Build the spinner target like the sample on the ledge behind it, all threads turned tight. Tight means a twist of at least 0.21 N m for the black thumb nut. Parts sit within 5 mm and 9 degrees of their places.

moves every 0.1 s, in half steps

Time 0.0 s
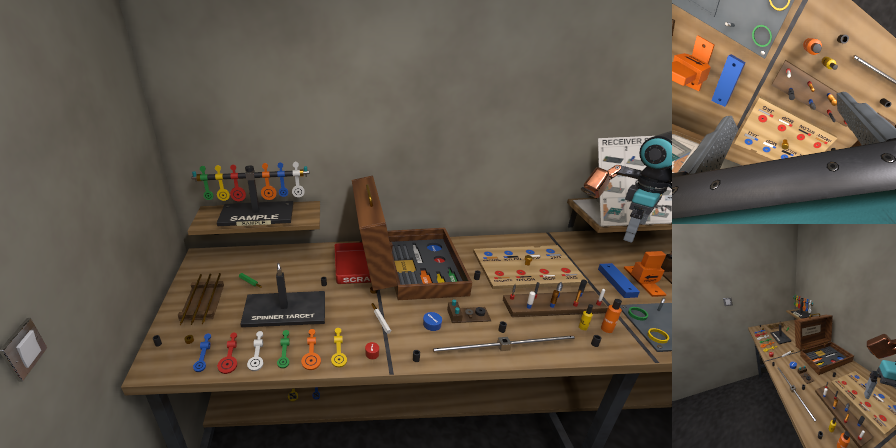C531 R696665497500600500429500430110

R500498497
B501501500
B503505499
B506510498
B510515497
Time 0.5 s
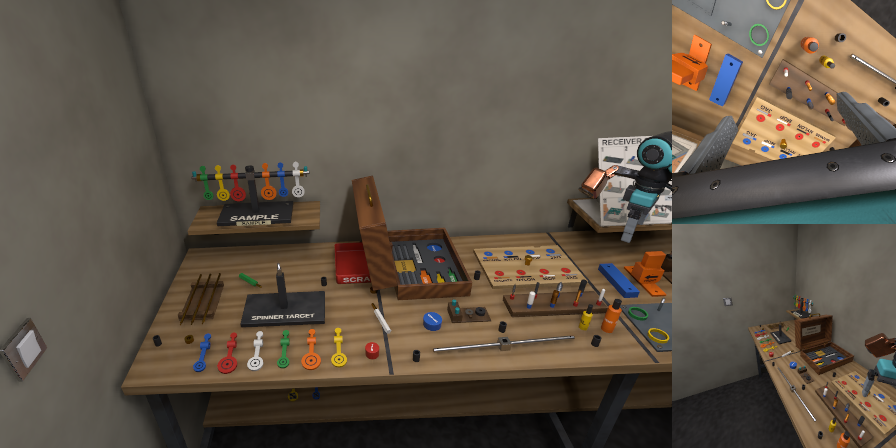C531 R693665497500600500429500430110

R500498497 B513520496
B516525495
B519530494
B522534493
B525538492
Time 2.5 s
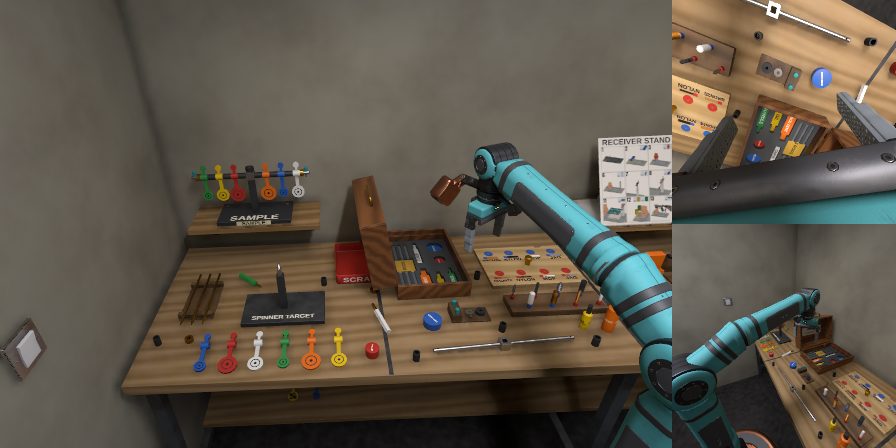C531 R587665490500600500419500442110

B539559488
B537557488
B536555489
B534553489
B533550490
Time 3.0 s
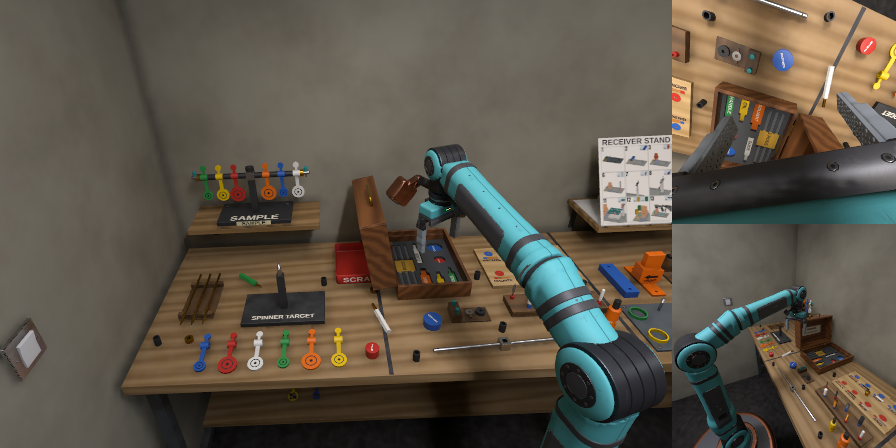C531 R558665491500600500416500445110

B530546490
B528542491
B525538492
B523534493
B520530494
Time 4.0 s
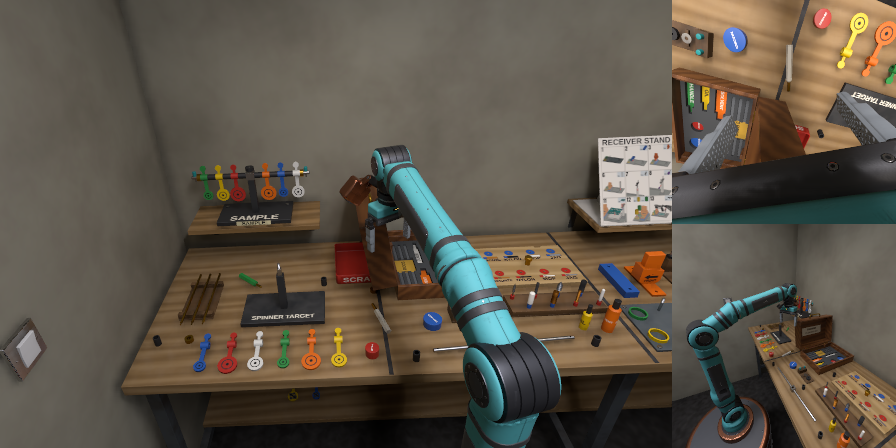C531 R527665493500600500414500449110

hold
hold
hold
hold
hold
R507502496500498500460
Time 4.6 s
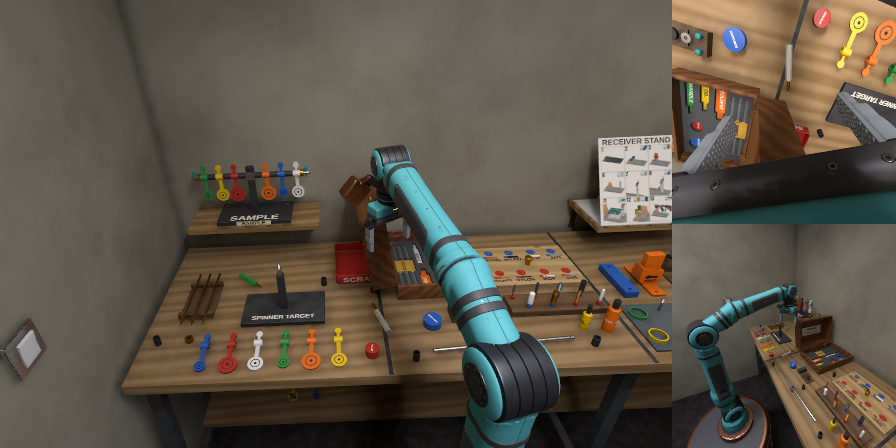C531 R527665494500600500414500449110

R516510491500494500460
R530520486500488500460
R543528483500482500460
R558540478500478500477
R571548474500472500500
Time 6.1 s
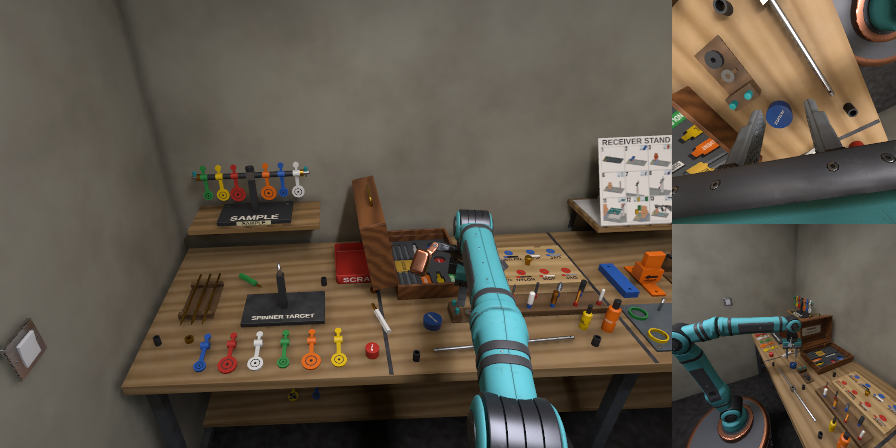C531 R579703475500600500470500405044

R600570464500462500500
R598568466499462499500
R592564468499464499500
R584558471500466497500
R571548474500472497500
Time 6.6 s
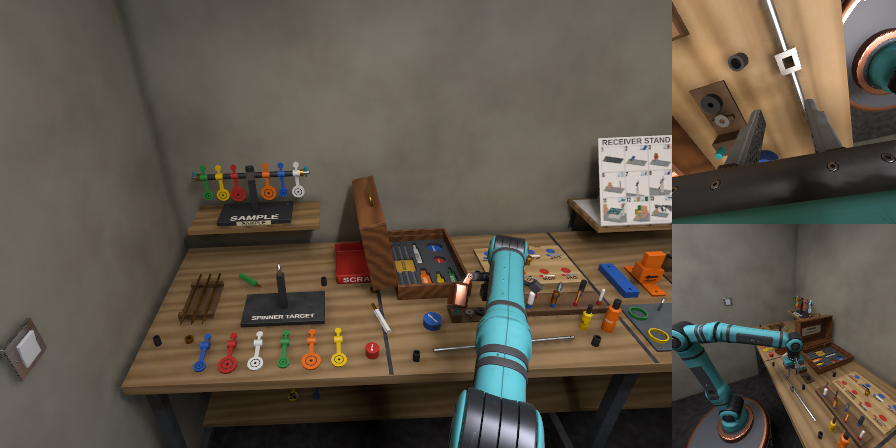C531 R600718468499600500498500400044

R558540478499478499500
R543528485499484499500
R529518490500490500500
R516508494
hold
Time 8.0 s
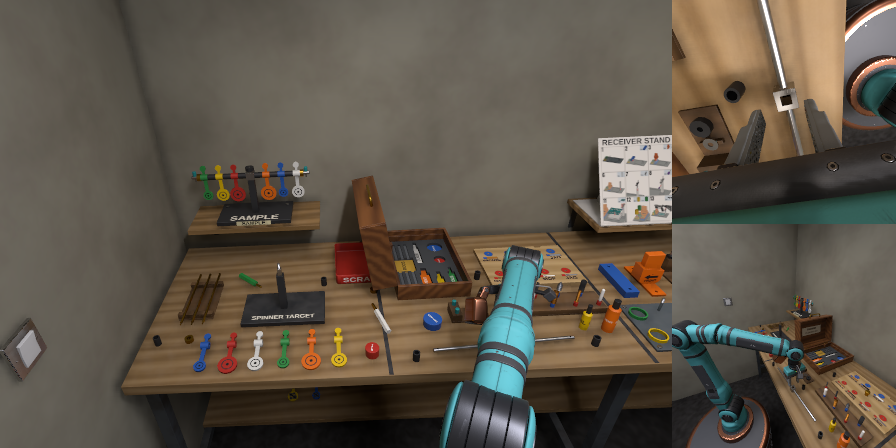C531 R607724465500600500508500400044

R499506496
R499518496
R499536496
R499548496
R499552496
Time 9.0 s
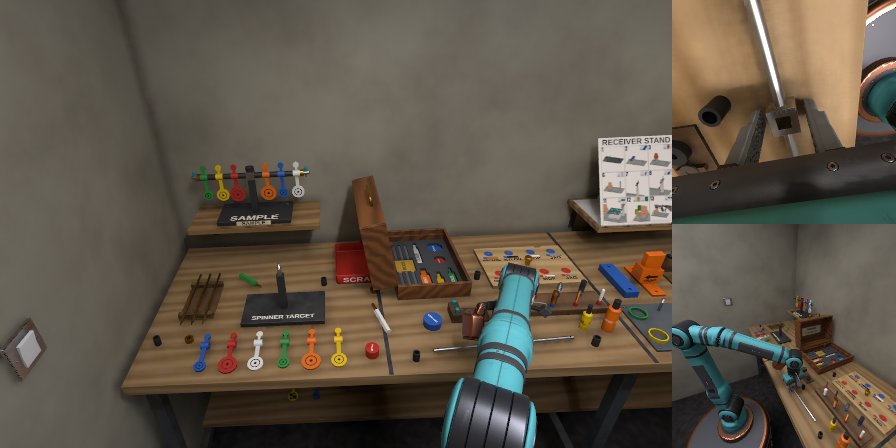C531 R607737465500600500508500400044

hold
R500498497500500500460
R500498497500500500460
R500498497500500500466
hold
R499494499
R499488499
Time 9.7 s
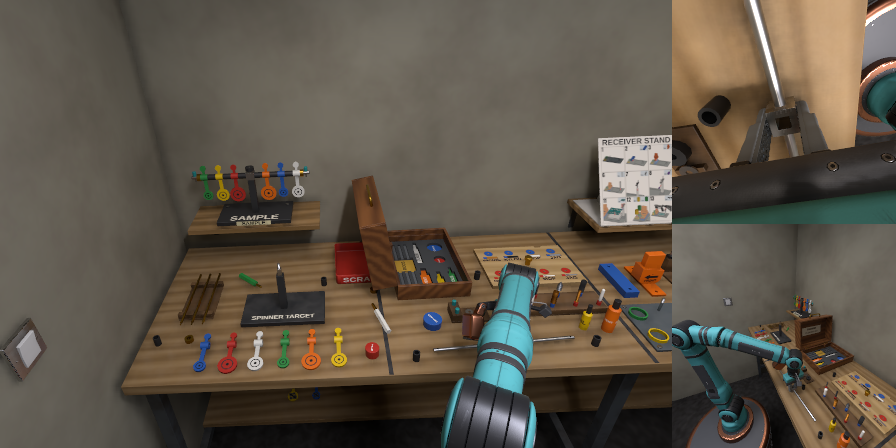C531 R607737465500600500508500400028

R493478501
R484468503
R470460508
R455452513
R437448519
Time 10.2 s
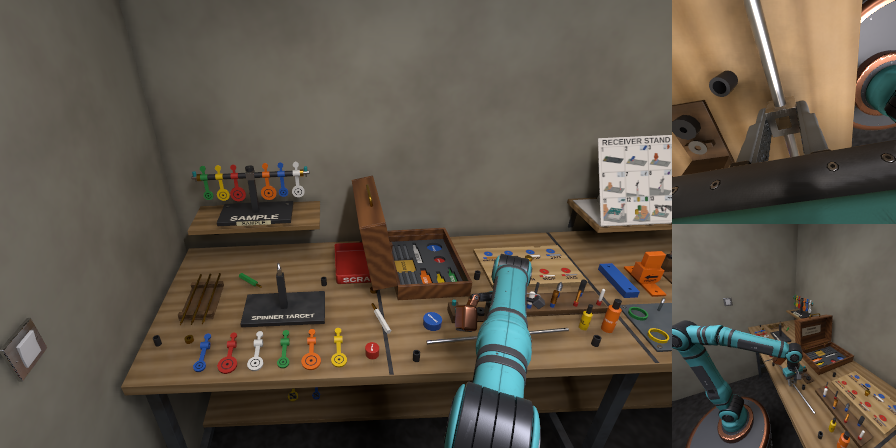C531 R602731466500600500508500400028

R421448525
R406452530
R399454534500502503500
R393456534
R392456535
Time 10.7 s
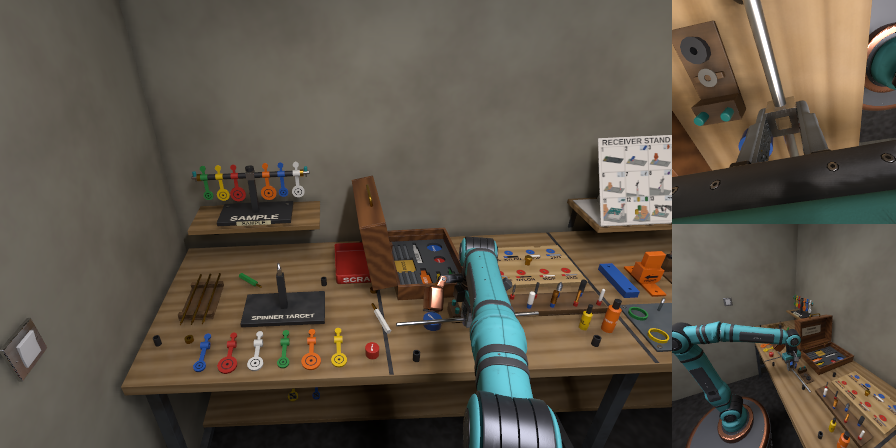C531 R582721474500600499506499400028

R389456535
R386456535500500503500
R384458532
R382460530
R381460529501502501500
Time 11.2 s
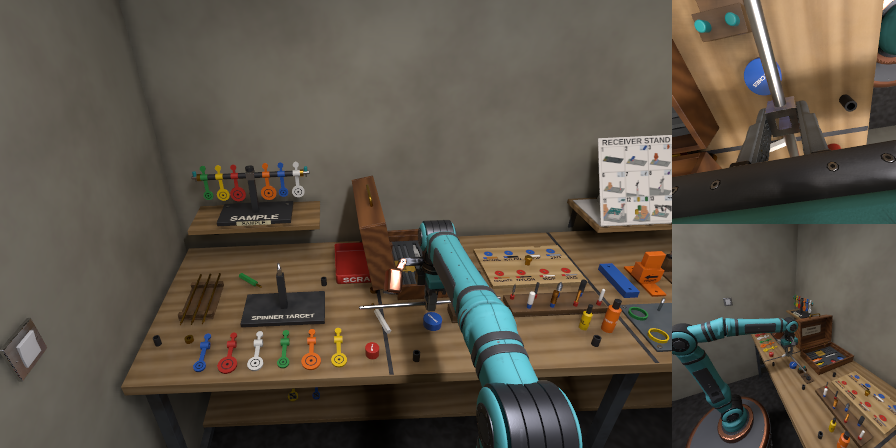C531 R554711483499600499506499400028

R380460527
R377458527
R374460527500500503500
R374458527
R374460527500502503500
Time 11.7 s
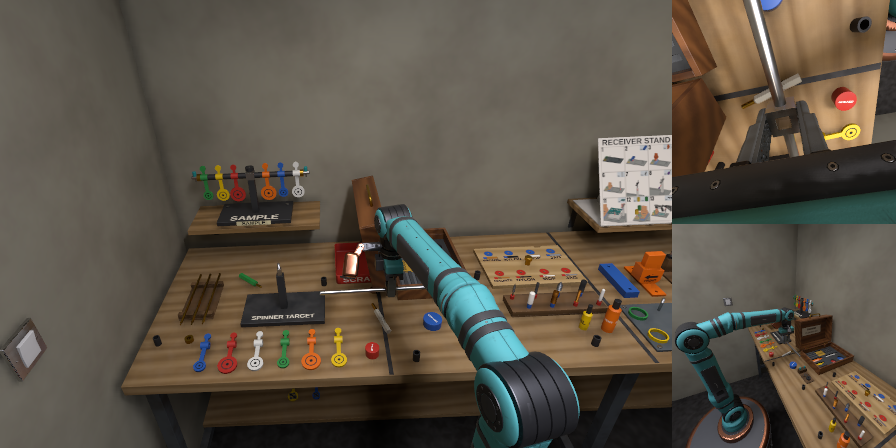C531 R529704489499600499504499400028

R374460527
R374460527499502501500
R374458527
R374458530
R375460529500500500500
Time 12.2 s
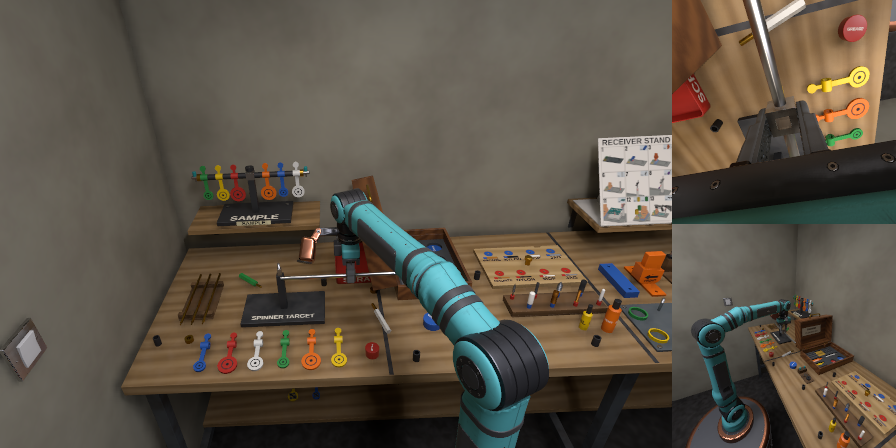C531 R498694496499600498503498400028

R375460529
R375460529503502500500
R374458530
R375460529
R375462529500500500500
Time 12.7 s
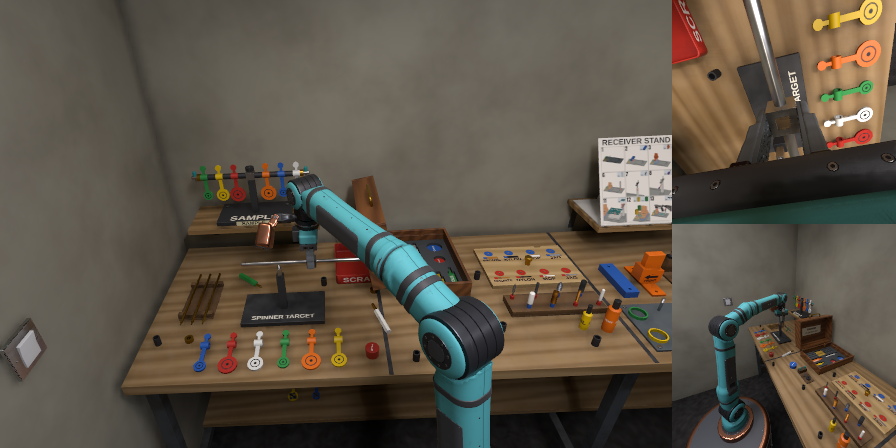C531 R470686503499600500502500400028

R385470528
R398480524501500499500
R418490520
R435498515
R456504510
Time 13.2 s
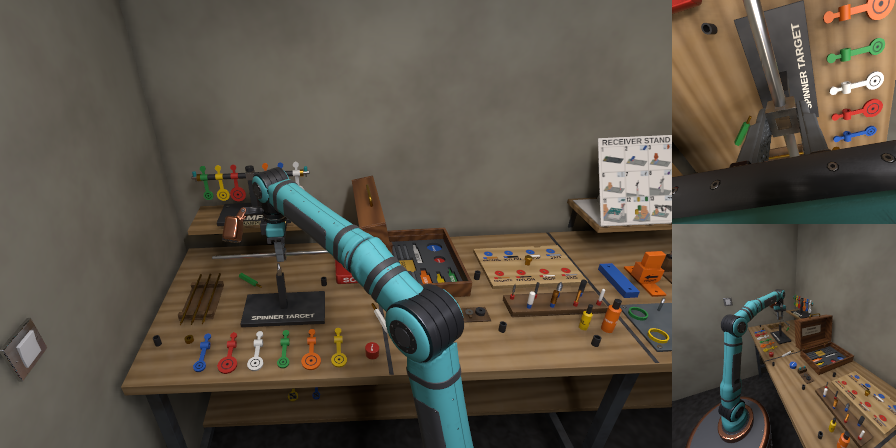C531 R450684508500600500502500400028

R474508504
R490508501
hold
hold
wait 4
R504494499
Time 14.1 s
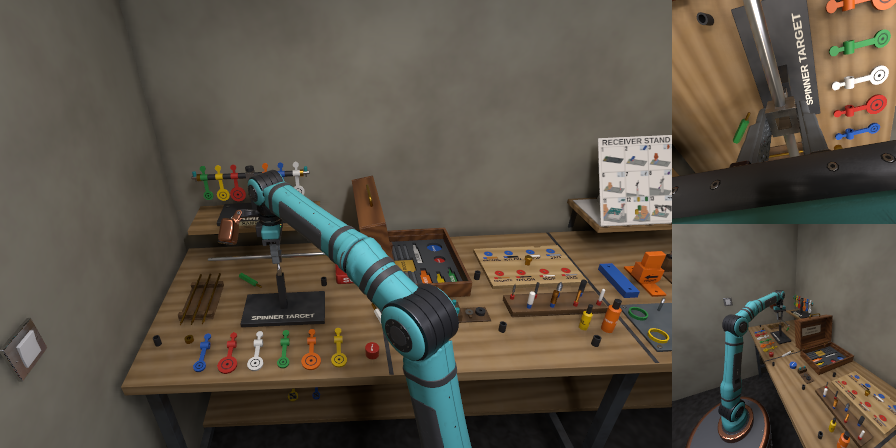C531 R447686509500600500502500400028

hold
hold
hold
R503500500
R503504500
R503514500
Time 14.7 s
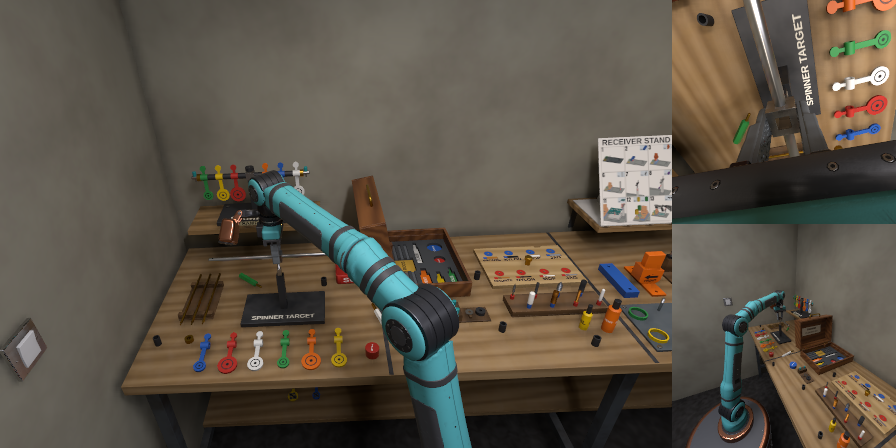C531 R447686509500600500502500400028

R503522500
R501530499
R501532499
R501526499
R501524499
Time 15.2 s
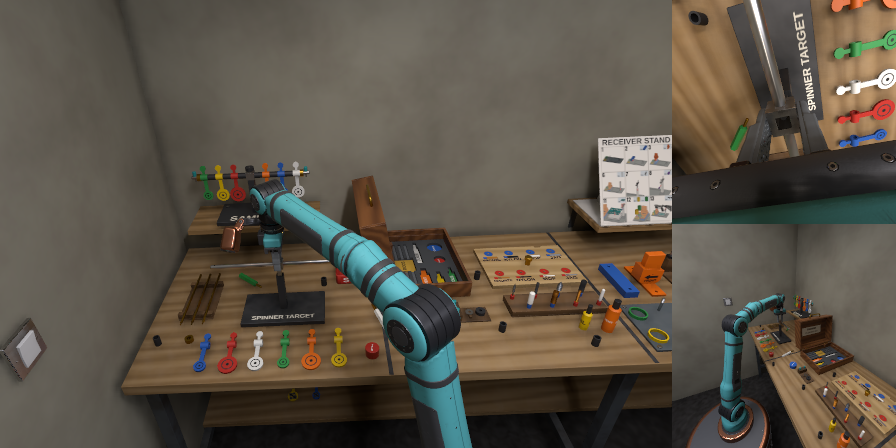C531 R447694509500600500502500400028

R503522497
R503524497
R501520499
R501512499
R501504499
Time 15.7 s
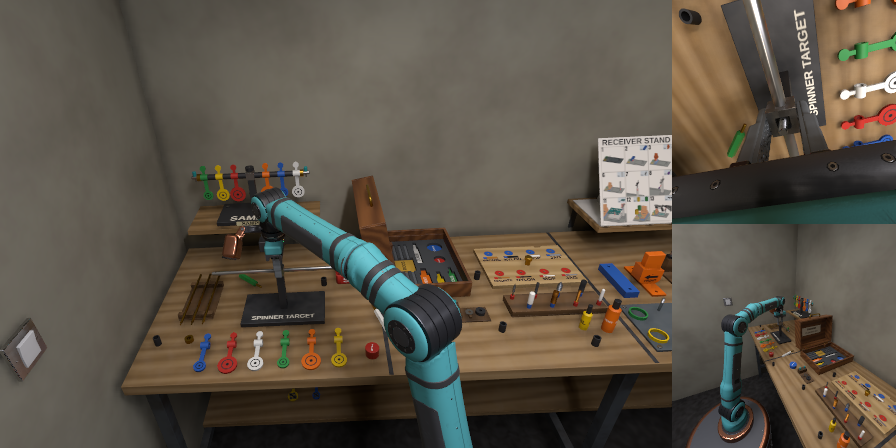C531 R447699509500600500502500400028

hold
hold
hold
R503498500499500501516
hold
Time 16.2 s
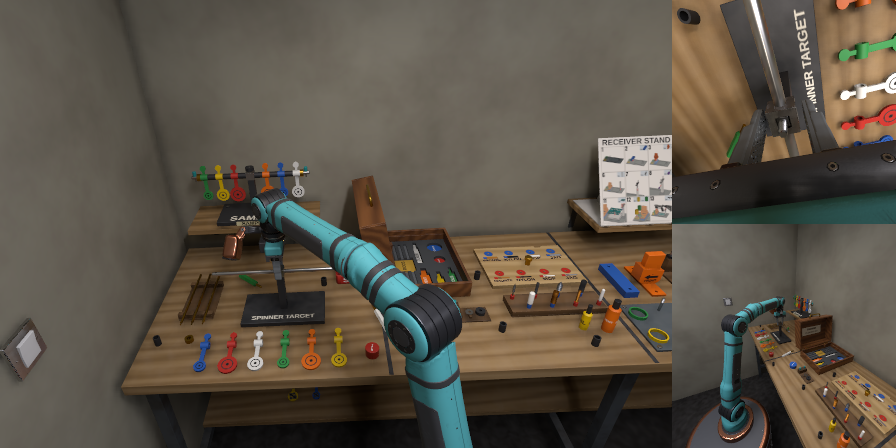C531 R447700509500600500502500400039

hold
hold
R501494499
R503486497
R503474497
R506460497
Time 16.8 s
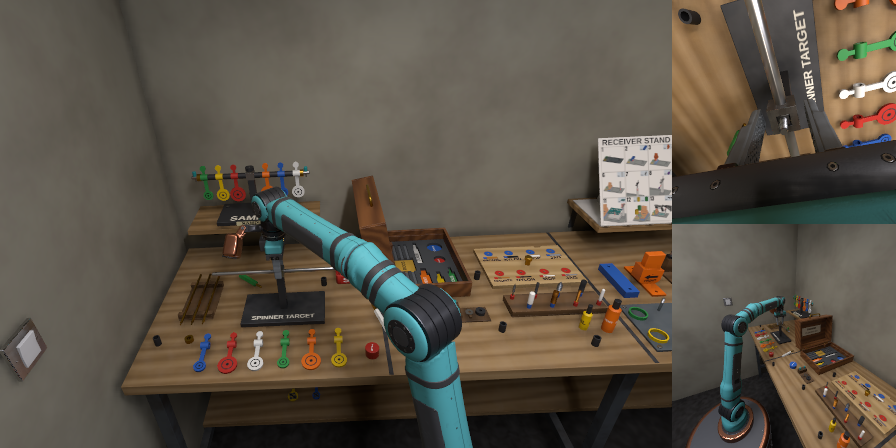C531 R447698509500600499502499400044

R514448498501500501485
R530442497503500503500
R550444496503500503500
R570452491503500503500
R587468486503500503500
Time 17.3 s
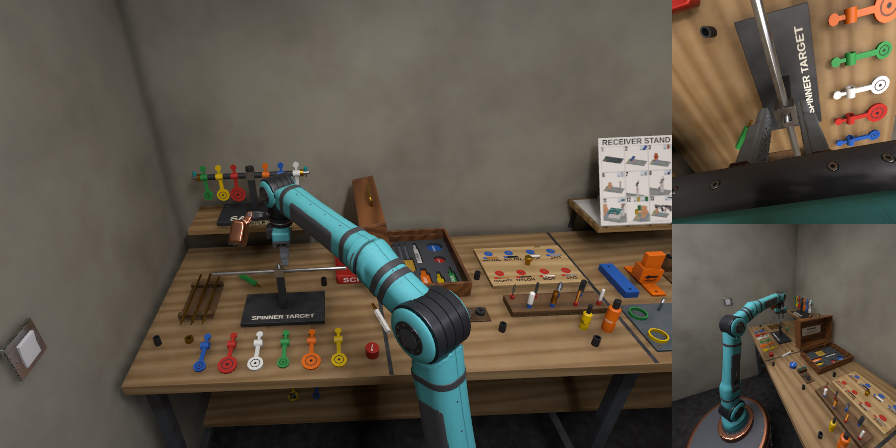C531 R455687509498600501502501400029

R607486482
R619502477503500500500
R626514473502500496500
R628520469
R628524469502500493500
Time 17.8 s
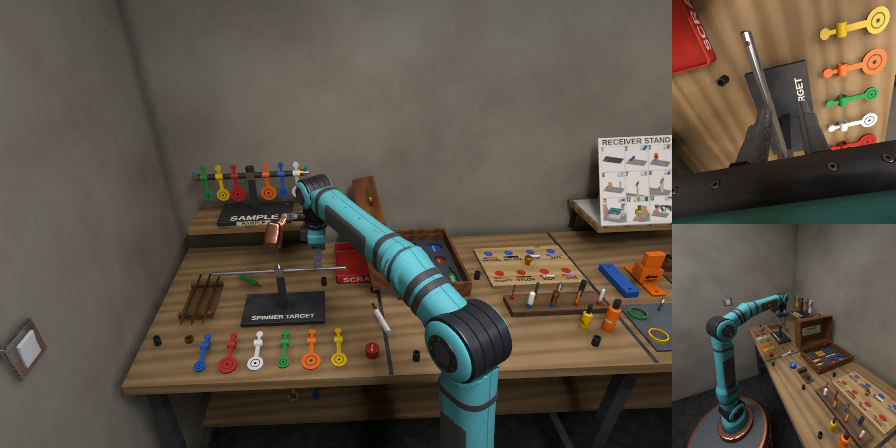C531 R480688503498600502502502400029

R628524469502502493500
R629524467500502492500
R629524467
R629524467500500494500
R626524467502502493500
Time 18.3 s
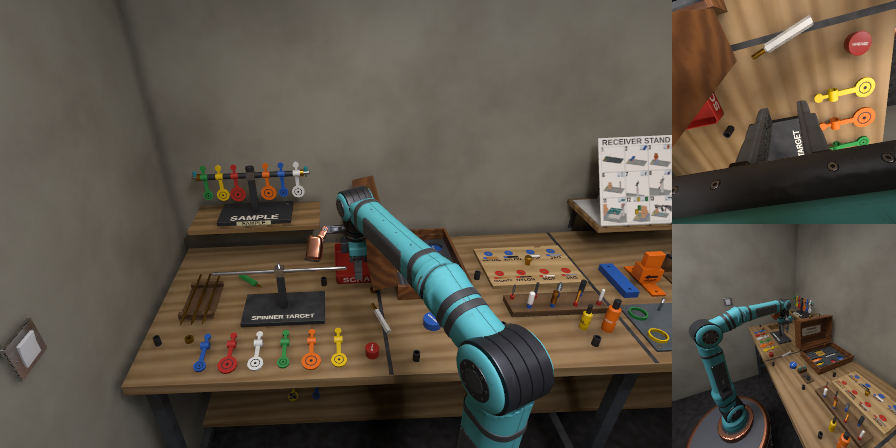C531 R509694496502600503502503400029

R626524467500502492500
R628524469500502492500
R628522469500500492500
R629522467
R629524467500502492500
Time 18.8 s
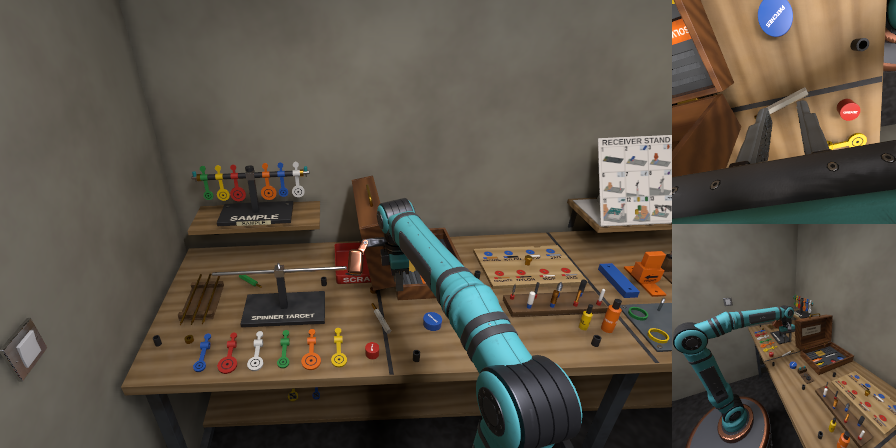C531 R538699489507600503501503400029

R628524469
R625524471500502492500
R621528480
R617534492500500497500
R610540509499500501500
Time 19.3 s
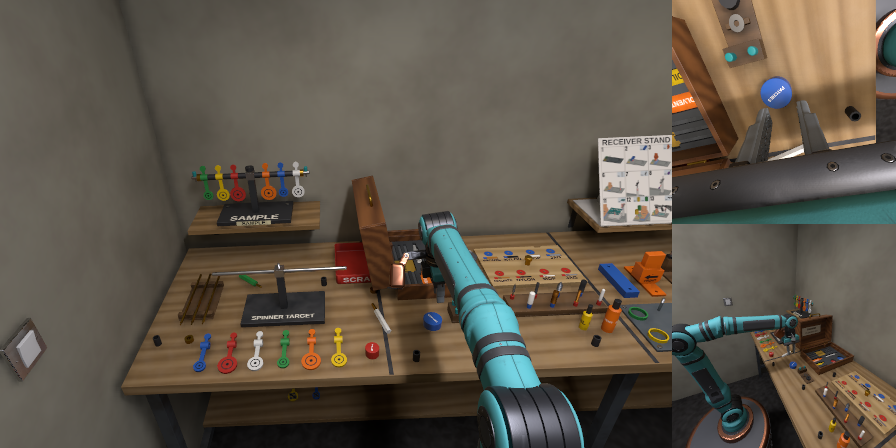C531 R566706483511599503500503400029

R602548524498500504500
R591552539498500507500
R582556550497500508500
R569552553495498510500
R554546548497498508500
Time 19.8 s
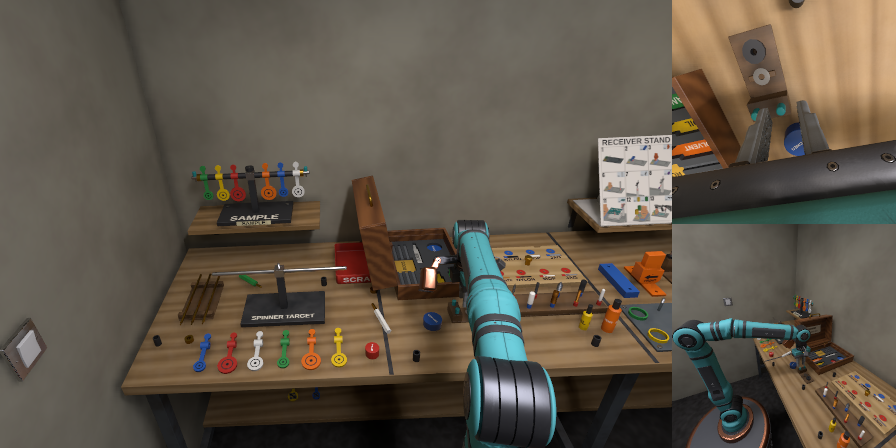C531 R584717490505600501500501400029

R541534536498498507500
R527524524500500506500
R518514514
hold
hold
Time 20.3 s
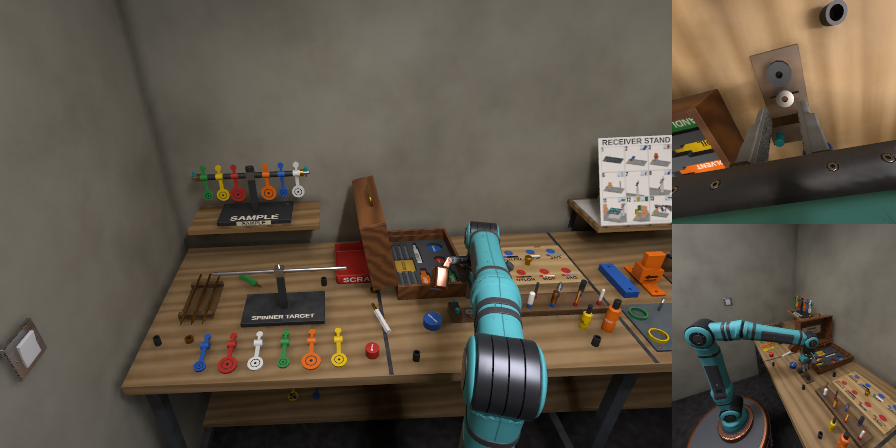C531 R592724498500600500501500400029

R499498499
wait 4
R497498497
hold
hold
hold
R499504496500500500503
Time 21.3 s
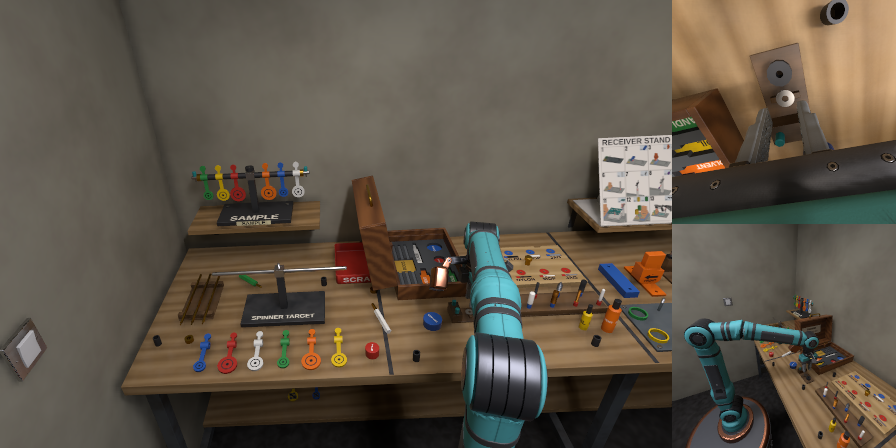C531 R592724498500600500501500400029

R499514496
R499526496
R499536496
R499538496
R499534496
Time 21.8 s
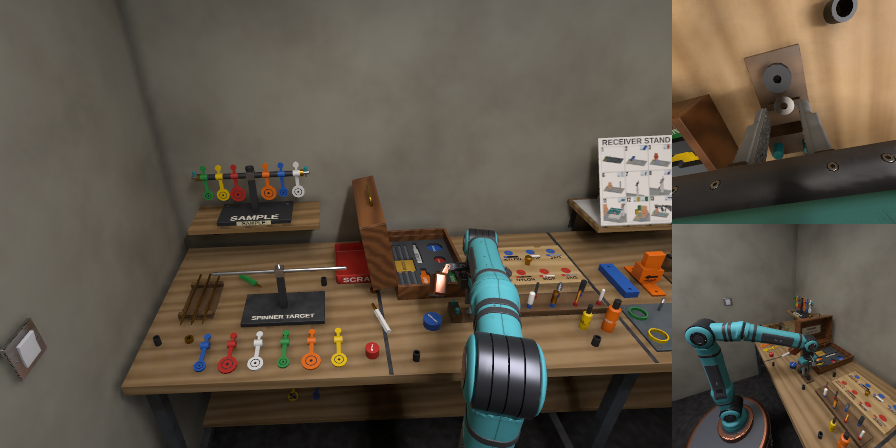C531 R592729497500600500501500400032

R500522497
R500512497
hold
hold
hold
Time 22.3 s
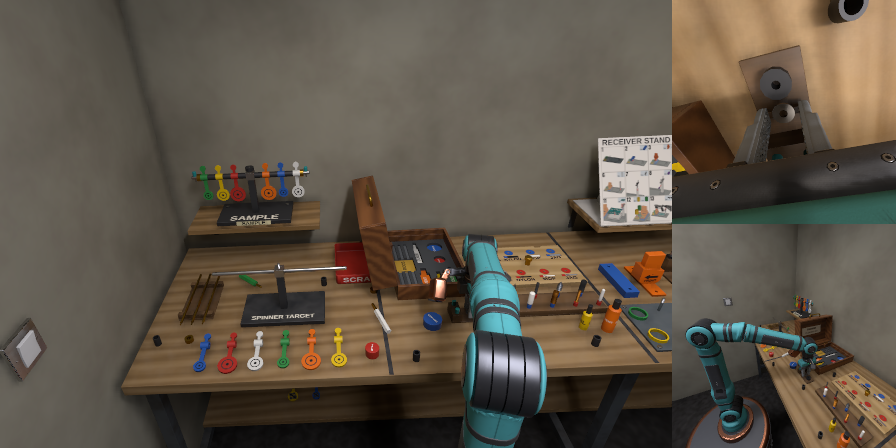C531 R592734497500600500501500400032

R499498499500500500468
hold
hold
hold
R500494497
R500488497
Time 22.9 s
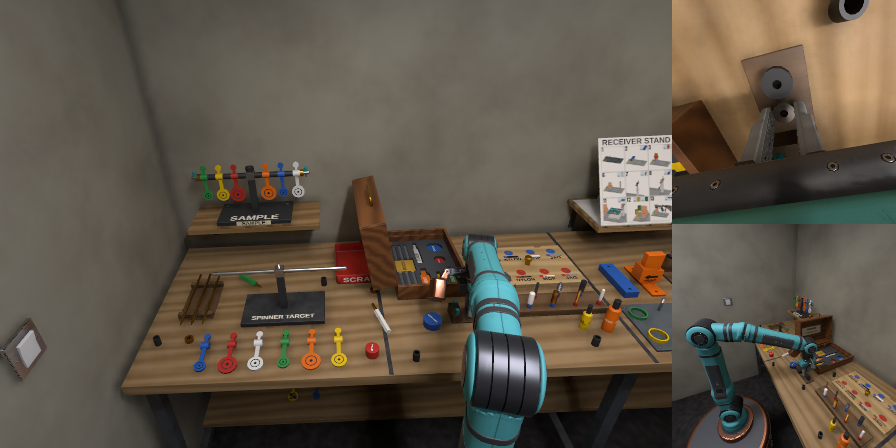C531 R592734497500600500501500400023

R497474497
R493456495501500501500
R488436495
R482418492
R469408493501500501500
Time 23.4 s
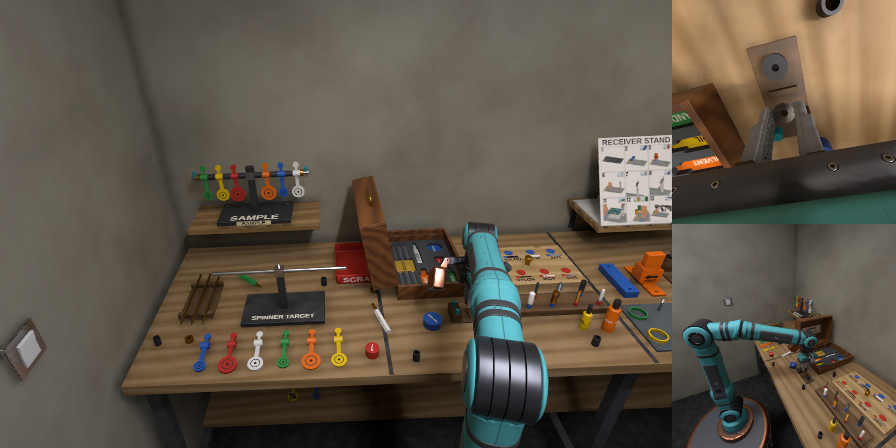C531 R590722497500600500501500400023

R452406492
R432412494501502501500
R414424494501502501500
R398438495
R384452494
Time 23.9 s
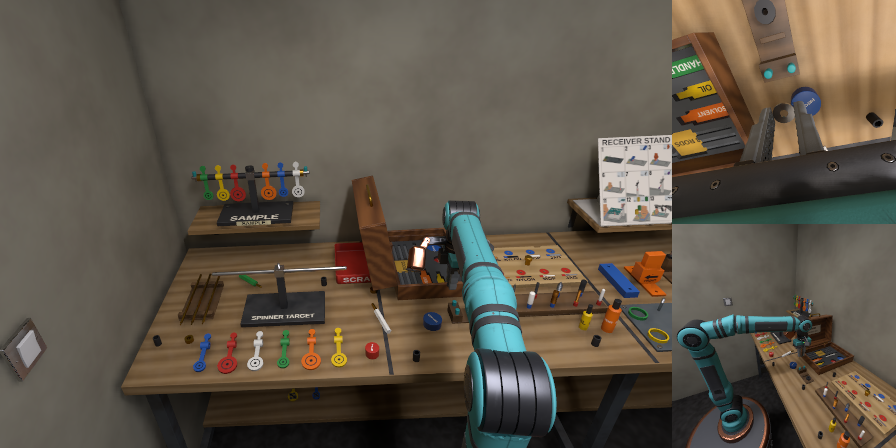C531 R572704496499600501500501400023

R374462495
R370468496
R368470497
R366470497
R366470497
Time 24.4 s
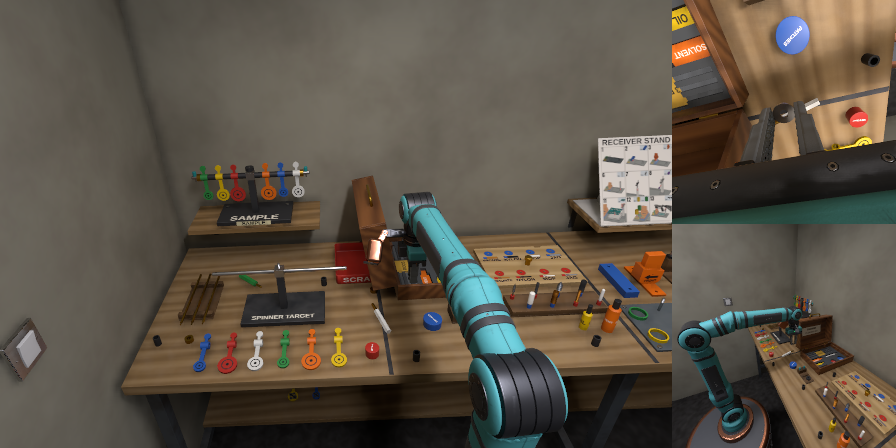C531 R546698496500600501500501400023

R366470497499498501500
R368470497
R367470498
R367470498
R366470497
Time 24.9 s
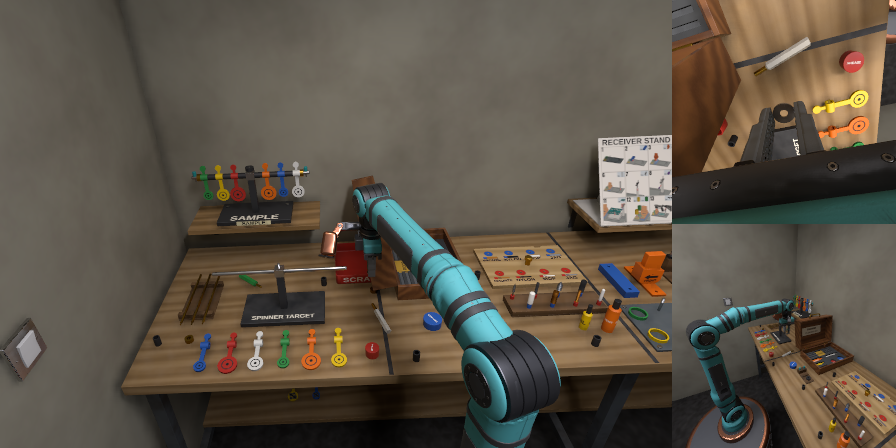C531 R513690496500600501501501400023

R367470496
R366470497
R367470498
R367470498499498501500
R368470500
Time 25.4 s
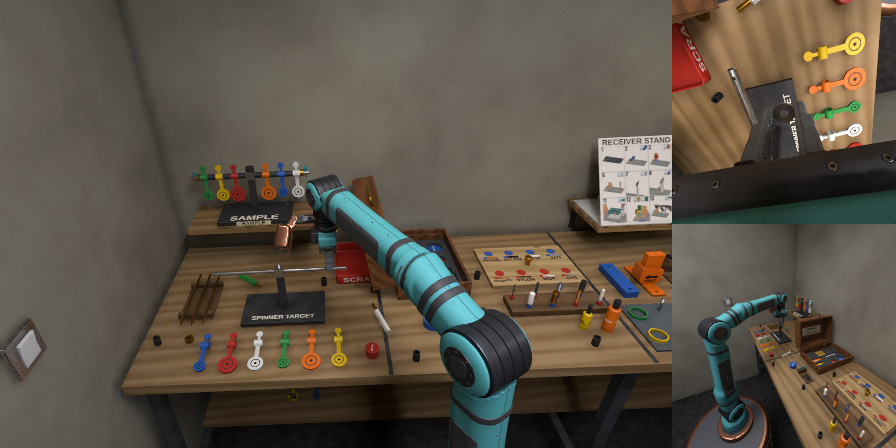C531 R483684496500600500501500400023

R370470501
R375474510
R381478523
R395486535
R413498543
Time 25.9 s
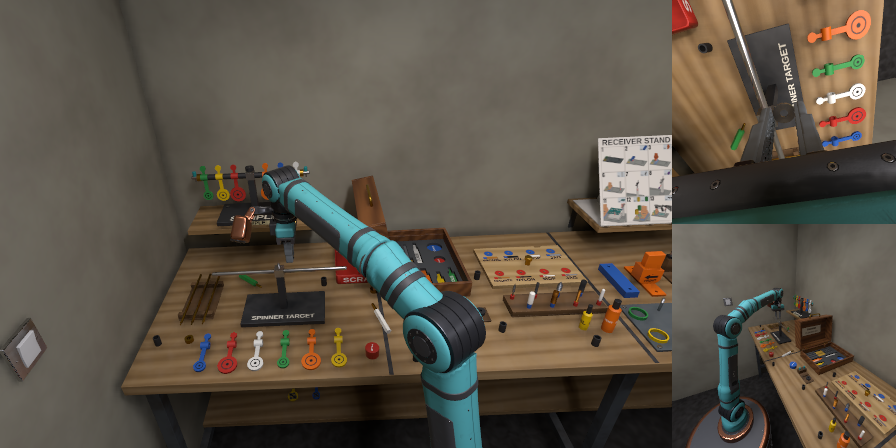C531 R456679501500600500502500400023

R432508545500500500500
R452514543
R470516532
R486518520
R495512510
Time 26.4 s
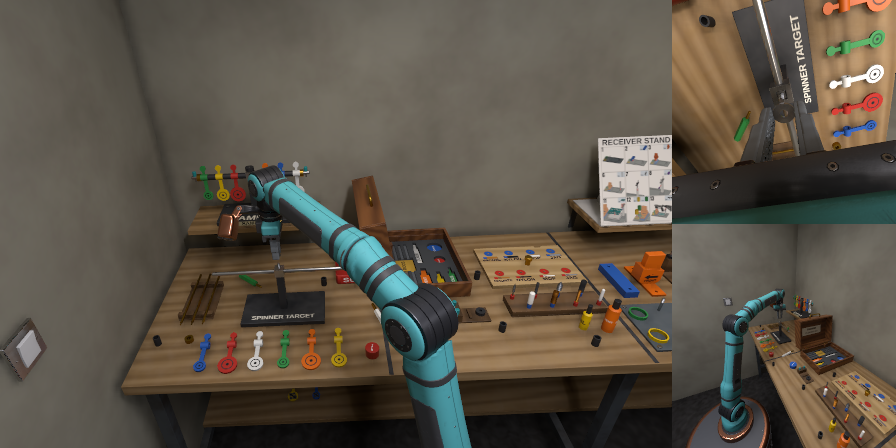C531 R447683509500600500501500400023

R500506503
hold
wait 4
R504498499
hold
hold
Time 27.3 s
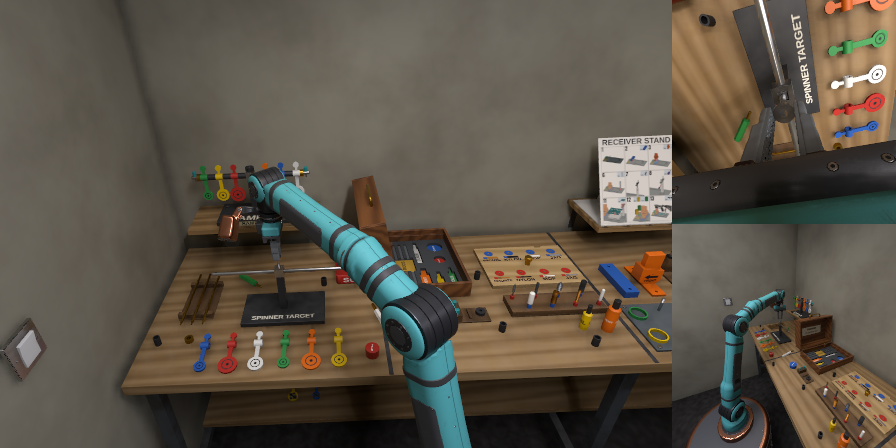C531 R447684509500600500501500400023

hold
R503504500
R503512500
R503522500
R503528500
R504528499
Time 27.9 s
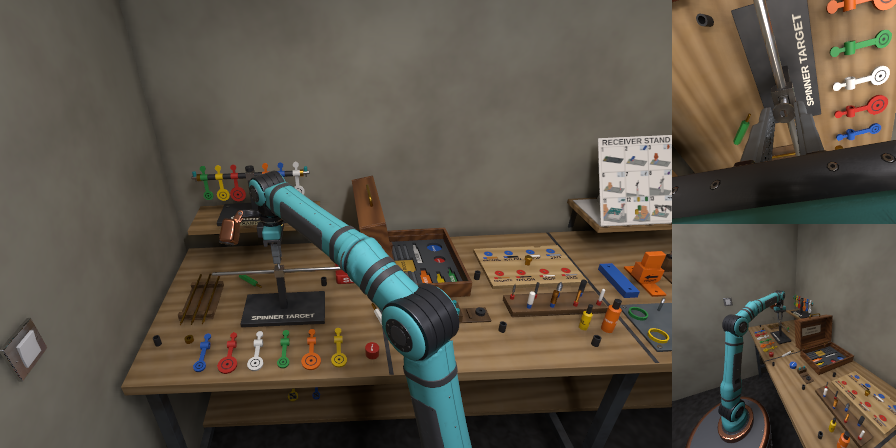C531 R447687509500600500501500400023

R503522500
R501516499
R501510499
hold
hold
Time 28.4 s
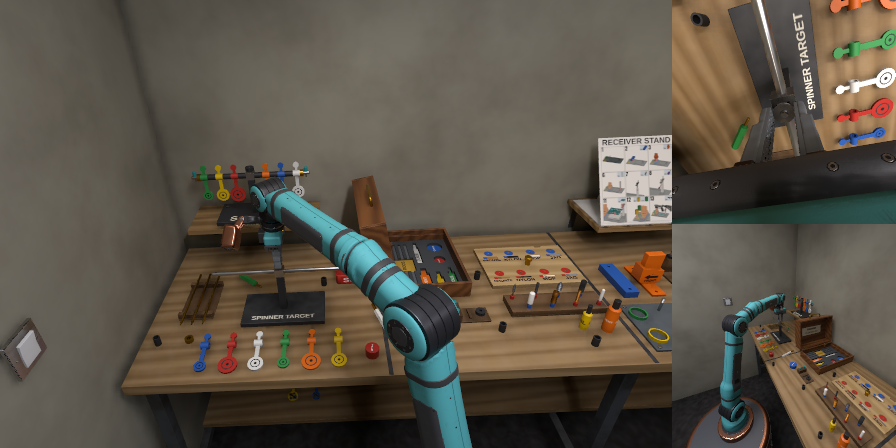C531 R447691510500600500501500400023

hold
R501502499
R501506499
R501510499
R501510499500498500511
hold
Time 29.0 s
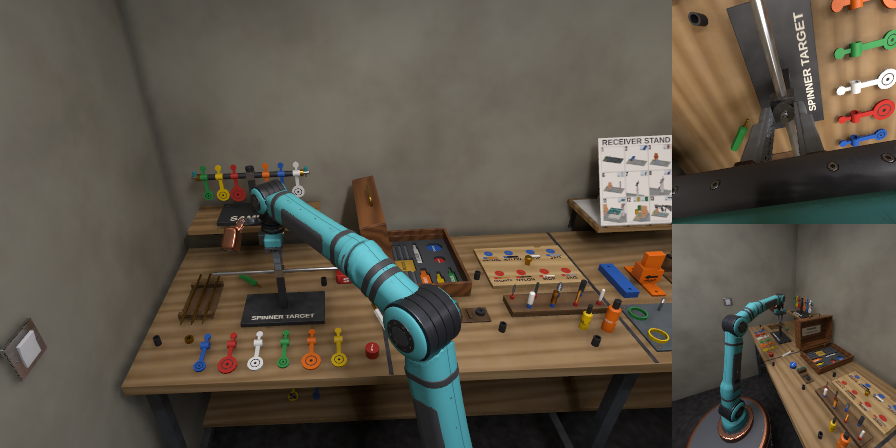C531 R447693510500600500502500400030

hold
hold
hold
R501490499
R503482497
R507468496
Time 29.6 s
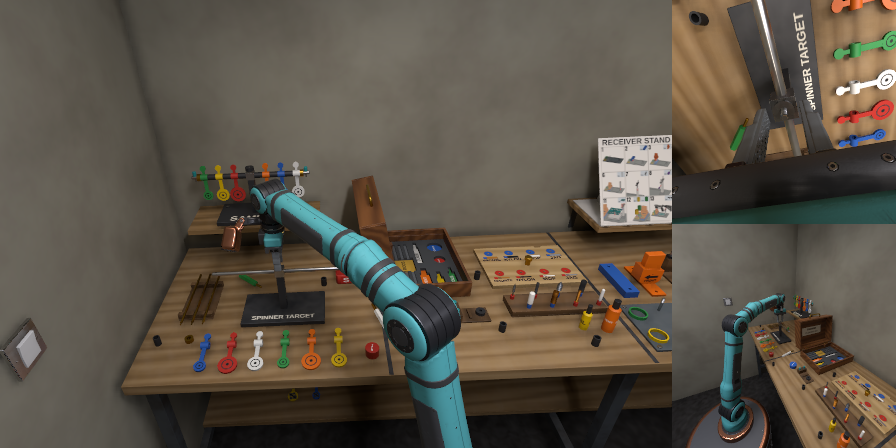C531 R447692509500600500502500400034

R514460495503500500503
R529454493
R545454487503498503500
R566458481504494504500
R584466473505492506500
